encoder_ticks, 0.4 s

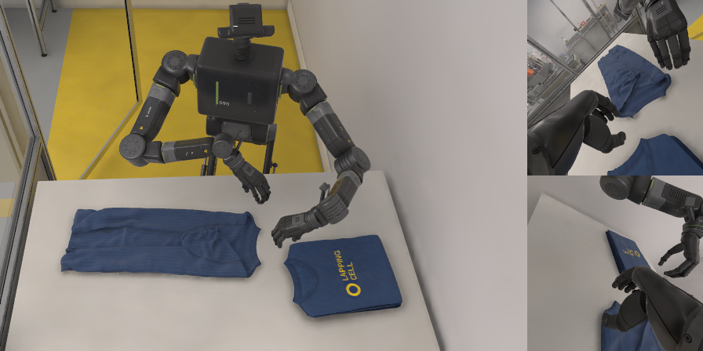R joints 63 17 -79 120 45 -66 30, 319 120 908, 6 12 -99, 35 93 13, 56, tips 15 13 124, 21 81 125, 4 86 125, -13 87 122, -27 85 110. L joints 63 41 -38 74 95 -93 -60, 527 251 965, 0 -6 -100, -10 99 -6, 30, tips 15 -24 124, 21 -69 125, 4 -70 125, -13 -70 122, -28 -71 109. Torso joints 289. Base. Camera 1569 202 2465, -65 -3 -76, -14 99 8
2769,2244,1152,3418,2556,1301,2387,56,15,13,124,21,81,125,4,86,125,-13,87,122,-27,85,110,2762,2519,1612,2891,3131,993,1367,30,15,-24,124,21,-69,125,4,-70,125,-13,-70,122,-28,-71,109,289,0,0,2048

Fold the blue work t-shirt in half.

2808,2250,1130,3327,2723,1381,2167,34,15,22,124,21,70,125,4,71,125,-13,71,122,-27,74,109,2783,2433,1579,2815,3095,1008,1327,30,14,-24,124,21,-70,125,4,-70,125,-13,-70,122,-28,-72,109,289,0,0,2048
